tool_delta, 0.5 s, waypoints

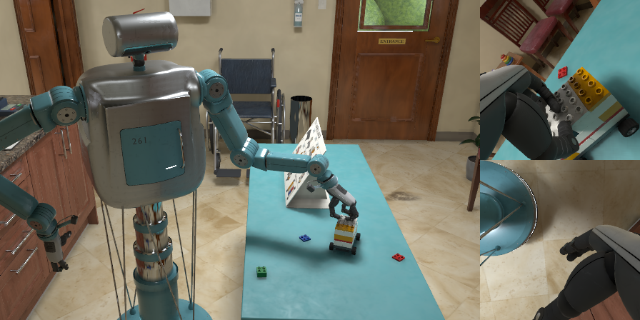R -606 943 1375, 3 55 83, -8 83 -55, 96, tips 15 -12 123, 21 106 124, 4 106 125. L 369 890 1479, 2 100 -1, -91 3 41, 8, tips 18 -30 106, 18 -62 107, 7 -45 63. Base. Camera 1707, 0 40 92, 100 0 0

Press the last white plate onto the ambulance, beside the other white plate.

R502499499500500500500t500500500i500500500m500500500 L501502492498499499502t500502500i500499500m500500500 B500500500
